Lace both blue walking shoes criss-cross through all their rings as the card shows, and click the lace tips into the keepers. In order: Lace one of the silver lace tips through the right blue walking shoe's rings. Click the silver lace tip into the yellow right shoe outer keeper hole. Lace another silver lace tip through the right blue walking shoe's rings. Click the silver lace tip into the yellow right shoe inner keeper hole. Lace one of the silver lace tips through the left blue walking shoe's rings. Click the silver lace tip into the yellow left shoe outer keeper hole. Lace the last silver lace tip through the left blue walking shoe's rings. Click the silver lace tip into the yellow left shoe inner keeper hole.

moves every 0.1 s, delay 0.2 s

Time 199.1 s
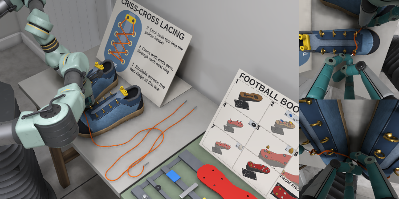C544 R433732488495597526518526405014t500523614i510505647m491505647e435666403 L421722512532595498482504402009t500472602i504499645m495499645e375664577

hold
Rt500501498
Rt500501497
hold
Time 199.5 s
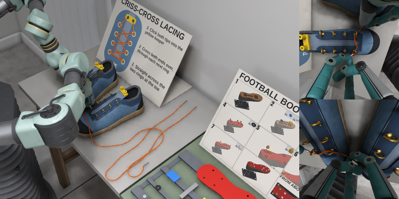C544 R433732488495597526518526405013t500523614i509504647m492504647e435666403 L421722512532595498482504402009t500472602i504499645m495499645e375664577

Rt500500499
hold
Rt500500501
Rt500500502
hold
Ri491496497m504498497
Rt500500498i493497497
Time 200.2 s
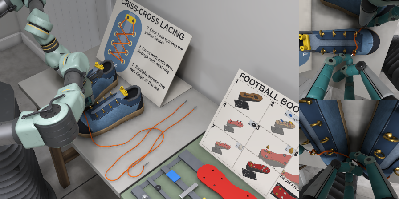C544 R433732488495597526518526405013t500524613i509504647m492504647e435666403 L421722512532595498482504402009t500472602i504499645m495499645e375664577

Rt500500497i495498497
Ri497500498m505499498
hold
Ri497500498
Rt500500501
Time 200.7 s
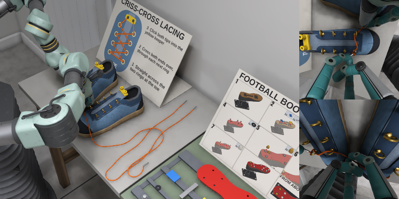C544 R433732488495597526518526405011t500524611i507502646m492503646e435666403 L421722512532595498482504402009t500472602i504499645m495499645e375664577

Rt500500502
Rt500500502
Rt500500502
hold
Rt500500498
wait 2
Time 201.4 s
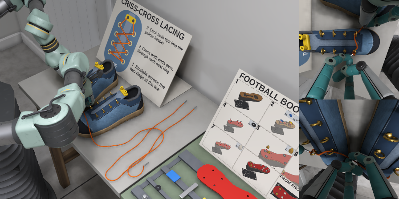C544 R433732488495597526518526405011t500524613i508502646m493503646e435666403 L421722512532595498482504402009t500472602i504499645m495499645e375664577

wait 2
Rt500500501
hold
Rt500500502
Rt500500502
hold
R499498499t500500498
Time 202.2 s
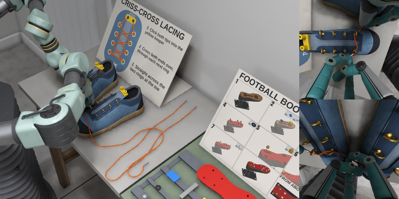C544 R433732488495597526518526405011t500524612i508502646m493503646e435666403 L421722512532595498482504402009t500472602i504499645m495499645e375664577

R499496498
R499494496
R499491494
R498490493
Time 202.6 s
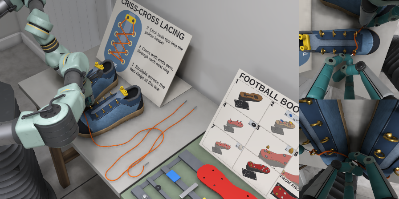C544 R433732488495597526518526405011t500524612i508502646m493503646e435666403 L421722512532595498482504402009t500472602i504499645m495499645e375664577

R498489493t500500501
R498489493
R499490494t500500502
R499491494
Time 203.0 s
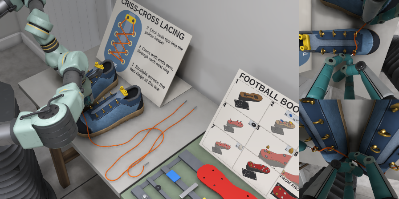C544 R433729486495597526518526405011t500524611i508502646m493503646e435664401 L421722512532595498482504402009t500472602i504499645m495499645e375664577

R498493493
R498494493t500500498
R498494493
R498494494
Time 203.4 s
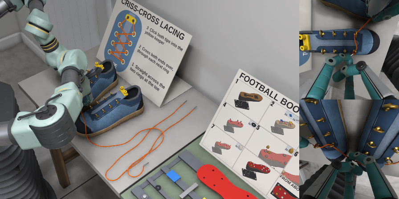C544 R433726484495597526518526405011t500524613i508502646m493503646e434662399 L421722512532595498482504402009t500472602i504499645m495499645e375664577

R497494494
R497494494
R498494494
R499495494t500500501
